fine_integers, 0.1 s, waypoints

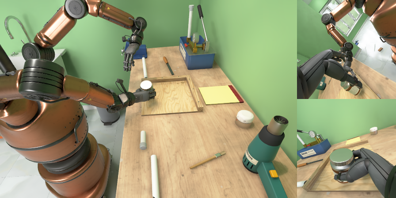R 584 24 75, 23 91 -34, 97 -25 -1, 58, tips 13 5 105, 17 75 105, 3 76 105, -11 73 102. L 506 91 182, -9 -25 -96, 30 92 -26, 81, tips 13 10 103, 18 -89 104, 3 -89 105, -11 -90 102. Camera 612 -668 573, -3 78 -63, 100 -3 -7
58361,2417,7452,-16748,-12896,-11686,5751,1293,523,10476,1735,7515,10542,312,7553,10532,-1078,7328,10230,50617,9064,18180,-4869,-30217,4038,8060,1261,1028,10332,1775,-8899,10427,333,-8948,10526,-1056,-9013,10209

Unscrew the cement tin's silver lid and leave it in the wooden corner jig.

53913,6564,7438,-15439,-13950,-10734,4280,1788,5837,8431,1679,4230,9941,330,5758,10233,-1049,6708,10212,50942,8996,17797,-6403,-30395,2273,8060,1260,1026,10333,1776,-8897,10428,333,-8946,10526,-1057,-9014,10208
